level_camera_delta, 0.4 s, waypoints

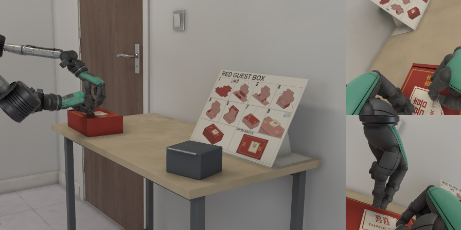R -317 310 1748, 56 68 47, 70 -69 16, 0, tips 16 42 124, 17 52 125, 7 45 63, -10 43 56, -22 41 51. L -308 291 1806, 5 100 -5, -98 6 16, 0, tips 15 -41 124, 24 -50 126, 6 -50 125, -10 -41 62, -22 -40 56. Base. Camera 1146, 0 18 98, 100 -1 0

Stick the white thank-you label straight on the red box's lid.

R500500500500500500501t507515494i502484493m500500500r500500500l501500500 L504525493499500499501t500497499i500502499m500501499r500500500l501500500 B500500500
